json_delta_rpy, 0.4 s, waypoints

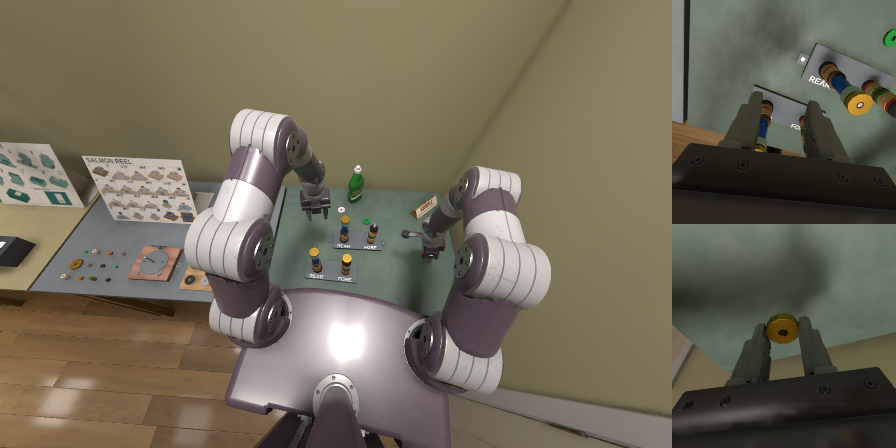R 415 -271 103, 1 -21 -98, 100 1 1, 33. L 437 161 231, 1 -1 -100, 30 -96 1, 46. Base. Camera 10 13 912, 51 10 -86, 18 -98 0

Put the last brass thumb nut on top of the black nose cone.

{"right": {"position": {"x": 31.3, "y": 88.8, "z": 37.1}, "rotation": {"roll": 0.5, "pitch": 0.0, "yaw": 0.0}, "grip": 0.29}, "left": {"position": {"x": -2.9, "y": 8.1, "z": -1.1}, "rotation": {"roll": 0.4, "pitch": 0.1, "yaw": 0.0}}, "base": {"forward": -0.1, "left": 0.0, "turn_left": 0.0}}
